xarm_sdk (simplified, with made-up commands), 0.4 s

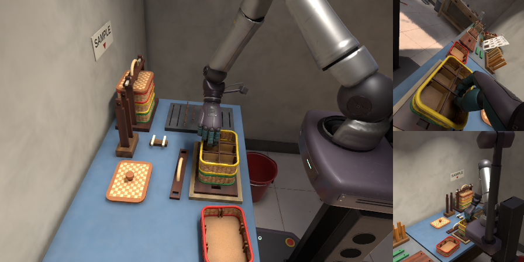R 391 -138 114, 2 3 -100, -7 100 2, 0, tips 15 41 124, 22 56 125, 5 56 124, -10 40 66, -21 39 59. Base. Camera 398 548 717, 6 -77 -63, -99 -13 6
arm.set_servo_cartesian([391.2, -138.0, 114.5, 178.6, 1.1, -175.8])
arm.set_gripper_position(0)
arm.move_thumb(15.4, 41.4, 123.9)
arm.move_index(21.6, 56.2, 124.9)
arm.move_middle(5.5, 56.1, 124.3)
arm.move_ring(-9.5, 40.3, 65.7)
arm.move_little(-21.3, 39.3, 59.5)
base.move(0.0, 0.0, 0.0)

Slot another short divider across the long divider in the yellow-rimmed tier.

arm.set_servo_cartesian([391.1, -138.3, 114.0, 178.6, 1.1, -175.8])
arm.set_gripper_position(60)
arm.move_thumb(15.2, 37.4, 124.3)
arm.move_index(21.3, 59.9, 125.0)
arm.move_middle(5.5, 60.2, 124.5)
arm.move_ring(-9.5, 40.3, 65.8)
arm.move_little(-21.1, 39.3, 59.5)
